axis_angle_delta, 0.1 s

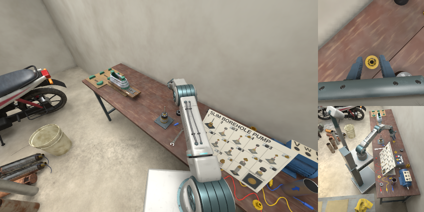R 761 -15 71, 12 -50 -86, -97 -23 0, 38. Base. Camera 3 155 793, 68 4 -73, 6 -100 0

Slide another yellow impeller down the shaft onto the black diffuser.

position: 0.0 0.0 -1.1
base: 0.0 0.0 0.0
